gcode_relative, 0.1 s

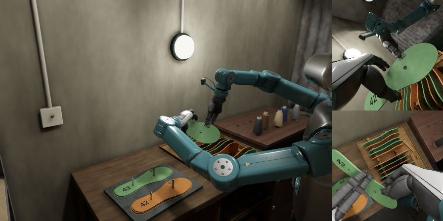R 534 79 238, 7 69 -72, 13 -72 -68, 0, tips 15 39 124, 23 53 126, 7 52 125. L 600 123 221, 14 -70 -71, 4 72 -70, 79, tips 16 0 124, 24 -94 126, 7 -94 125. Base. Camera 115 996 614, 55 -78 -30, -81 -58 0

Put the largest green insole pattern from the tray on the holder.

T2 G91 G1 X-0.1 Y-1.0 Z-1.7 A-0.4 B1.2 C-0.4 S79.3
